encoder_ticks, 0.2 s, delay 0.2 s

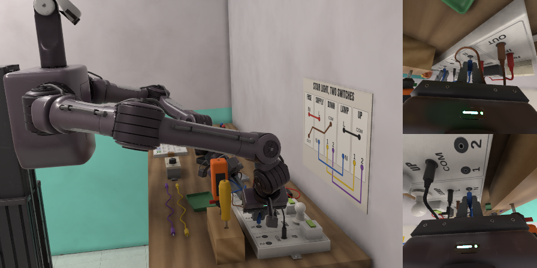R joints 89 45 -108 64 -53 44 29, 594 -226 63, 1 64 -77, -100 1 0, 11. L joints 76 27 -96 90 -31 -18 90, 587 -69 63, 46 -54 -71, 76 65 0, 10. Torso joints 693. Base. Camera 338 -1224 546, 11 97 -23, 99 -12 -5
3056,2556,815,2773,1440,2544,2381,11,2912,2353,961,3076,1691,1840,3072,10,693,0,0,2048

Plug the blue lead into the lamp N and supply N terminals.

3053,2554,815,2770,1441,2544,2381,0,2911,2352,959,3074,1693,1839,3069,0,693,0,0,2048
